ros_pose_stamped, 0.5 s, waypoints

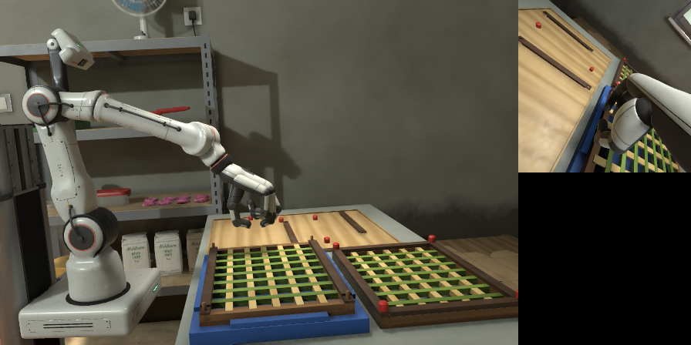R 511 34 856, 0 -2 -100, 99 11 0, 10, tips 24 44 155, 25 89 157, 9 62 105, -14 57 94, -30 55 84. Base. Camera 593 -1077 1171, -6 99 -14, 100 5 -6
pose: {position: {x: 0.5111, y: 0.0340, z: 0.8557}, orientation: {x: 0.667, y: 0.745, z: -0.005, w: 0.006}}
gripper: {position: 0.0101}
thumb: {thumb_x: 0.0244, thumb_y: 0.0443, thumb_z: 0.1547}
index: {index_x: 0.0248, index_y: 0.0892, index_z: 0.1568}
middle: {middle_x: 0.0091, middle_y: 0.0621, middle_z: 0.1050}
ring: {ring_x: -0.0138, ring_y: 0.0575, ring_z: 0.0938}
little: {little_x: -0.0300, little_y: 0.0550, little_z: 0.0844}
base: {forward: 0.0000, left: 0.0000, turn_left: 0.000}

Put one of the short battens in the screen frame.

pose: {position: {x: 0.5890, y: 0.2134, z: 0.8414}, orientation: {x: 0.666, y: 0.746, z: 0.002, w: 0.005}}
gripper: {position: 0.0102}
thumb: {thumb_x: 0.0245, thumb_y: 0.0439, thumb_z: 0.1547}
index: {index_x: 0.0244, index_y: 0.0886, index_z: 0.1566}
middle: {middle_x: 0.0091, middle_y: 0.0620, middle_z: 0.1048}
ring: {ring_x: -0.0138, ring_y: 0.0576, ring_z: 0.0937}
little: {little_x: -0.0297, little_y: 0.0548, little_z: 0.0838}
